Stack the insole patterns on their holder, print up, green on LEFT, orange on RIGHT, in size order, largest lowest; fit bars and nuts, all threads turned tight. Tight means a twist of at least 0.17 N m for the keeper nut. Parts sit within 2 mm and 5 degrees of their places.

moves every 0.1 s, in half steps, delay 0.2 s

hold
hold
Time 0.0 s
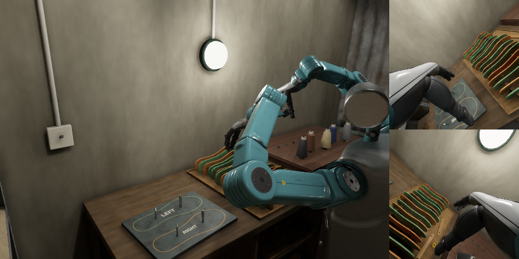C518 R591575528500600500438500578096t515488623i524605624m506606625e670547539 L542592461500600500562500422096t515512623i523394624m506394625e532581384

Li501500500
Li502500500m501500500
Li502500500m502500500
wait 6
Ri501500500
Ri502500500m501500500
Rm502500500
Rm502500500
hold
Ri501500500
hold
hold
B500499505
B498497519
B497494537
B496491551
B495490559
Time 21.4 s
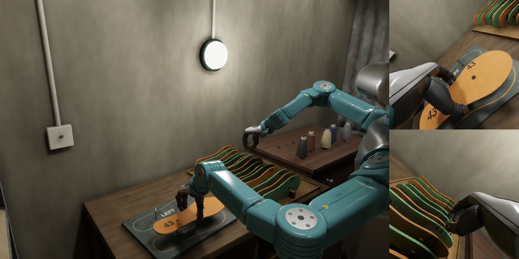C518 R566621546494597521440479578013t515533625i523561626m506561626e645559552 L499638440500600502563502423065t515495624i523413625m506417625e553595360

hold
R500510500 L500500500501498499500
R500522500500502500500 L499502499
R500536500 L497504500503500497500
R500542500t500503500i500497500m500497500 L497506500503500497500
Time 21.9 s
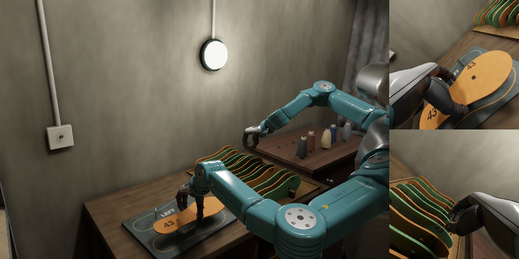C518 R566623546494598521441479578013t515533625i523561626m506561626e644560552 L499638441500600503564502423065t515495624i523413625m506417625e553595360

R500538500t500505500i500495500m500494500 L499508501503500497500
R500530500t500505500i500494500 L500510500
R501518499t500505500i500494500m500494500 L500512500
R500508500t500505500i500494500m500494500 L500514500
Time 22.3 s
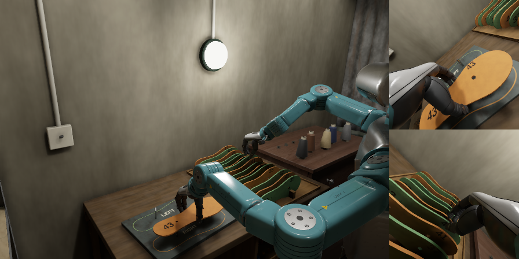C518 R565631546494597521441479578006t515536625i523558626m506557626e642564553 L498640441502600504564502423065t515495624i523413625m506417625e553596360

R500502500t500503499i500498499m500498499 L500510500
Rt501509497i499496498m500496497 L500506500
Rt502516493i498494496m500494495
Rt502517493i498492496m499492495
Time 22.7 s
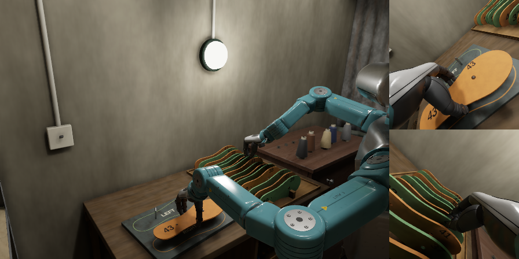C518 R566632546494597521441479578001t515538625i524554626m506554626e642565553 L498642441502600504564502423065t515495624i523413625m506417625e553596361

Ri498491497m499491496
hold
R500496500 L500500500
R500484500t502516494e503484497 L500504500
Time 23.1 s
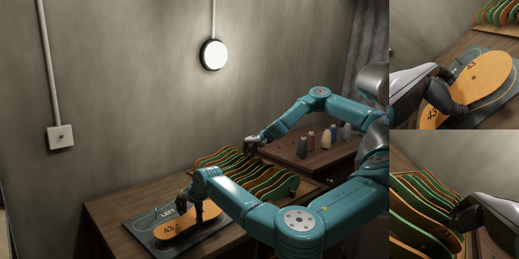C518 R566633546494598521441479578000t515540624i523554625m506554625e642565553 L498643441502600504564502423065t515495624i523413625m506417625e553596361

R500466500 L500510500
R500436500 L501518499
R500410500 L501526499t501486500i500507500m500506499
R497400495497504500500e515450489 L500528500t500495500i500502500m500502500
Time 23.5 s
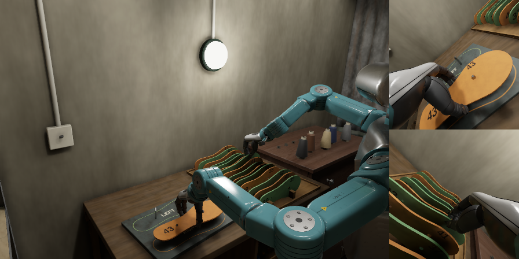C518 R566628546494598521441479578000t515540624i523553626m506554625e643561552 L498644441502600504564502423065t515495624i523413625m506417625e553597360

R495404485490510502500e504452480 L500526500t500501500i500499500m500499500
R486426461475524504500 L500518500t500501500i500499500m500499500
R479452439461540505500 L500510500t500501500i500498500m500498500
R471472421451552507500 Lt500502500i500498500m500498500
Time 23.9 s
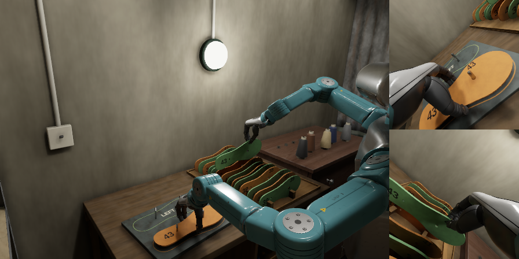C518 R565607543494598516446483582000t515540624i523553626m506553625e644552549 L498650441502600504564502423068t514496624i524411625m506416625e554599361

R469484411444558509500 L500500500t500505500i500495500m500492500
R470490407440562511500 L500486500t501509500i500491500m500487500
R472492405440562511500e459514461 L500470500t501506500i500493500
R471492403441562509500e471512466 L503448503500502500500
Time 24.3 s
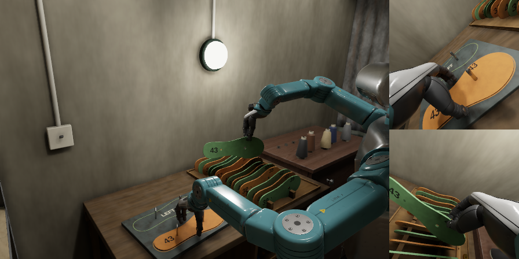C518 R558602525487598482482515597000t515540624i523554626m506553625e634554540 L498650441502600504564502423076t514500624i524407625m506411625e553599361

R472490405443560511500 L506430508504506501500t500501500i500499500m500497500
R477492418450552509500 L514422526514520505500
R483496434459542507500 L527426545523536507500
R489498458473526506500 L538424566533550508500
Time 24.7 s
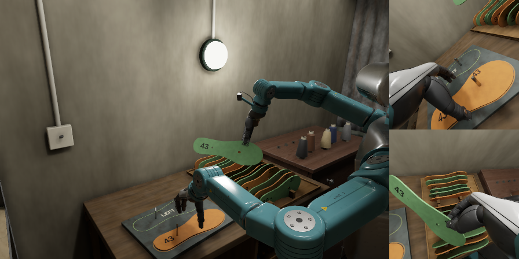C518 R551599504465581454520555581000t515539624i523554626m506552625e628558534 L499638442501600507561505421089t515505624i524401625m506402625e553595360

R493498481489512504500m499494497 L546420578542560510500
R498500496496504502500 L547420582543564512500e485514535
R500500500 L546422584545564513500e478522555
L545422585546566511500e475528577
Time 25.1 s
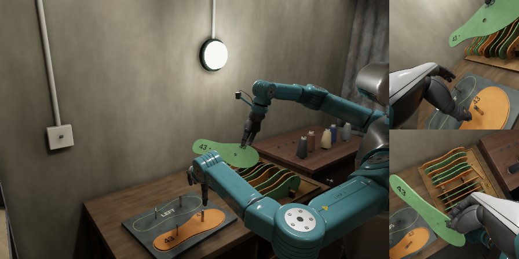C518 R549599496454572448531568567000t516539624i523554626m506552625e627559534 L508621458502595532526530408090t515506624i524401625m506401625e551597364

L545424585545566510500
L544428587543562512500
R500500500 L543442584539556510500
L537470576529542510500
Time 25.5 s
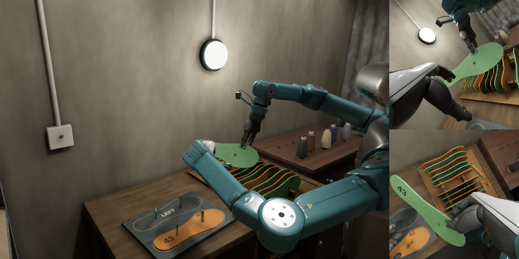C518 R549599496454572448531568566000t516539624i523554626m506552625e627559534 L518604476516581557480559422090t515506624i524401625m506401625e546602384

L529496561519526506500
L519510538509512502500
L511514521
L503510508
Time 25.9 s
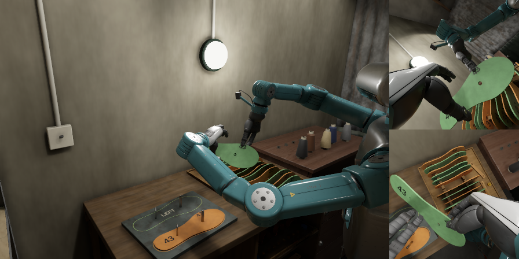C518 R549599496454572448531568567000t516539624i523554626m506552625e627559534 L526598491529570565458571443090t515505624i524401625m506401625e545603401

hold
Ri498491496m500495498
hold
hold
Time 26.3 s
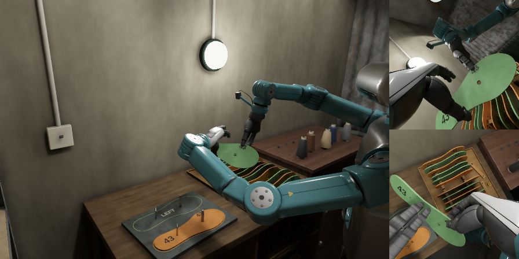C518 R549599496454572448531568567000t516539624i523554626m506552625e627559534 L527600493529570565458570443090t515505624i524401625m506401625e546604402

hold
hold
hold
hold
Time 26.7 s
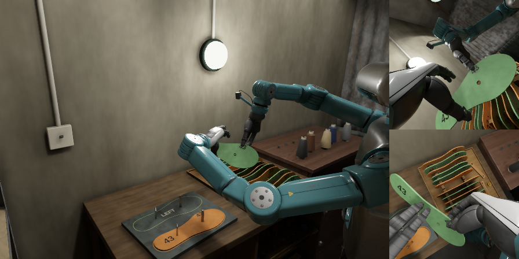C518 R549599496454572448531568567000t516539624i523554625m506552625e627559534 L527600493529570565458570443090t515505624i524401625m506401625e546604401

L500506503497502495500t500498500i500502500
L502512507495506490500t500494501i500503501m500502500
L507520517495508488500t500497500i500502500
Rt500517493 L510526522495508488500t500497500m500501500
L508522518t500492501i500504500m500504500
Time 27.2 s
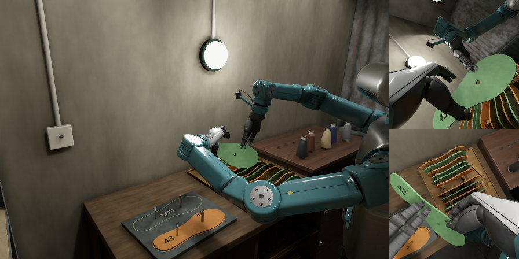C518 R549599496454572448531568567000t516539624i523554625m506552625e627559534 L527602494534570563459571443085t515502625i524403626m506402625e546604405

L506514511497502497500t500498500i500501500m500501500
L504508504t500502500m500502500
hold
hold
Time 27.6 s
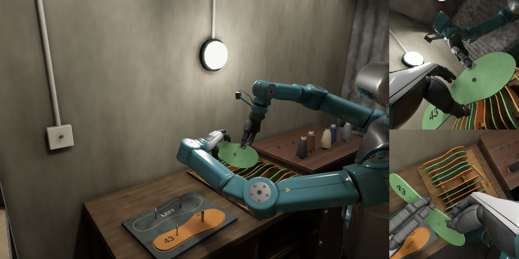C518 R549599496454572448531568567000t515539624i523554625m506553625e627559534 L529606497540570560461572442078t515498625i524406626m506404625e547605409

hold
Lt500499500i500502500m500503500
Lt500497500i500504500m500505500
Lt500497500i500504500m500505500
Lt500497500i500504500m500505500
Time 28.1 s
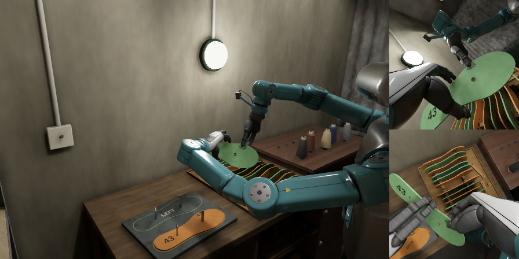C518 R549599496454572448531568567000t515539624i523554625m506553625e627559534 L529606497540570559461571442078t515500625i524407626m506408625e547605408

Lt500497500i500504500m500505500
Lt500497500i500504500m500505500
Lt500497500i500499500m500505500
Lt500502500i500499500m500505500
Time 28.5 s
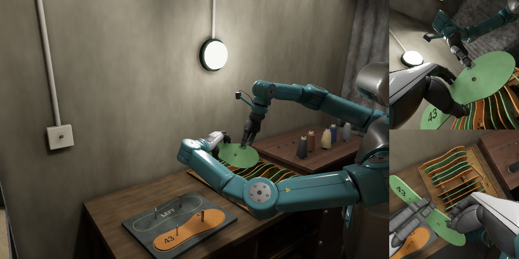C518 R549599496454572448531568567000t515539624i523554625m506553625e627559534 L529606497540570560461571442069t515497625i524411625m506414625e547605408

Lt500499500i500502500m500501500
Lt500491500i500505500m500503499
Lt501484500i500508500m500505499
Lt501484500i499508500m500507499
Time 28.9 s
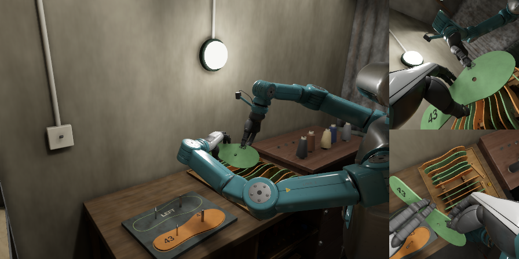C518 R549599496454572448531568567000t515539624i523554625m506553625e627559534 L529606497540570560461571442068t515496625i524412625m506416625e547605408

Lt501484500i499509500m500508499
Lt501484499
Lm500508499
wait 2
R500498500t500513495i499493497m500497498 L500496500
R500494500t500504498i500497499m500499499 L500494500
Rt500499500i500501500m500501500
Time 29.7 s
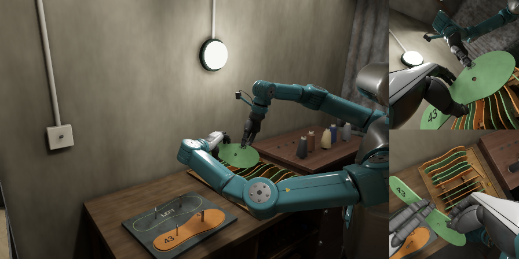C518 R549599496454572448531568567000t515539624i523554625m506553625e627559534 L529606497540570559461571442065t515495624i523412625m506417625e547604408

Rt500499500i499501500
Rt500499500i499502500m500502500
R500498503t500498500i500502500m500503500
R505490510t500495500i500506500m500507500
R511480518t500494500i500506500m500507500 L499500499
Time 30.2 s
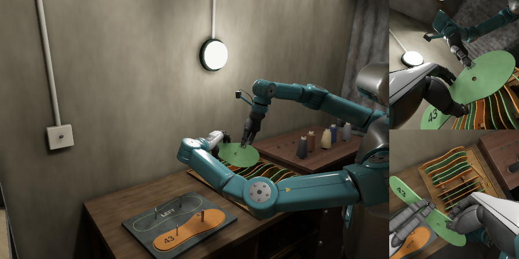C518 R549598496454572448531568567003t515537624i523556626m506555625e627559534 L529605497540570559461571442065t515495624i523412625m506417625e547604409

R515472529503498500500t500496500i500505500 L491504495497494500500
R514474542506494500500t500499500i501500500m500501500 L479510487490486499500e495498472
R504492559515484498500t500501500 L457524470479470497500e492496445
R492516578527472494500 L434536457469454496500e494492425
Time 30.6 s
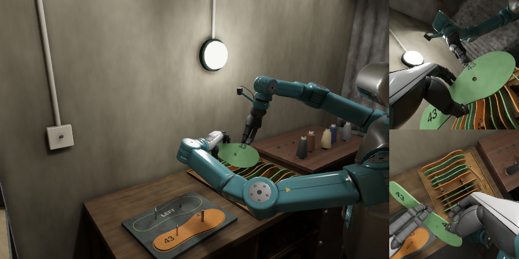C518 R551593501455573448530567568015t515532624i523562626m506562625e630557537 L528606496538571559463570439065t515495624i523412625m506417625e546604406

R483532595536462492500 L417546446460442497500
R480542608544456493500e496506499 L410550442457436497500
R479546615546452493500 L407552442454434497500
R480546616548452491500 L406552443454434497500
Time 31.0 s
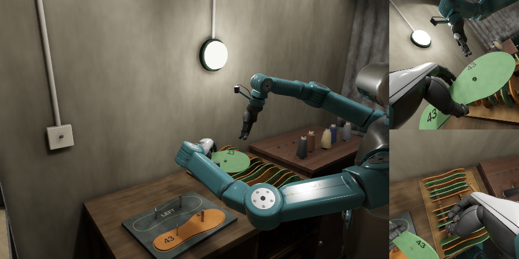C518 R550598518469584456515550585013t515533624i524561626m506561625e630558537 L512615487520584550491552415065t515495624i523412625m506417625e545601391

R479548615548452491500 L403554444454434497500
R479548615549452493500 L403556444454434497500
R480550613548452494500 L412558449459440498500
R480550613546452493500e507526519 L425556458464448498500
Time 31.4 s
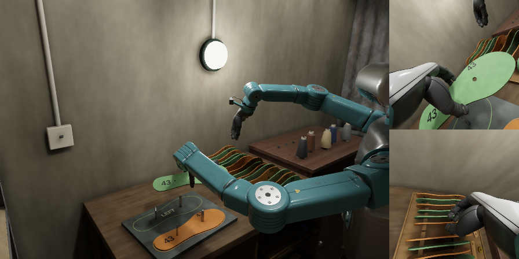C518 R546608544487597479484518597013t515533624i524560626m506561625e630563539 L491627474504597525535522409065t515495624i523412625m506417625e544595388

R481548609546454493500e510524519 L450542472476466500500
R482542599542456495500 L475526486486482501500
R489534573532466497500 L491512495
R493522547520480499500
